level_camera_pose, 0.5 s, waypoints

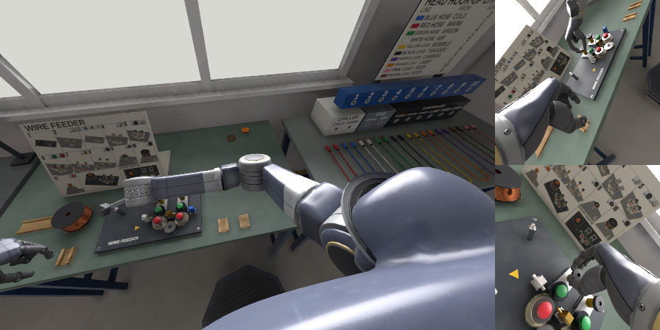R -345 573 291, -1 100 0, -57 -1 82, 14, tips 22 34 123, 24 59 124, 7 68 126, -10 43 56, -22 42 51. L -551 506 64, 1 100 1, -43 2 -90, 17, tips 15 -24 125, 16 -69 126, 7 -43 74, -10 -41 66, -22 -39 59. Base. Head -26 52. Camera 636, 0 78 62, 100 0 0
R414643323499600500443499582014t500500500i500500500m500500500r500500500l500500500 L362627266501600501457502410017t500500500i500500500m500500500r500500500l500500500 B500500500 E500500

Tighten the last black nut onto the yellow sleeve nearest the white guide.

R415643323500600500446500584000t495518494i498489496m498477490l500500501 L363626266501600501457502410016
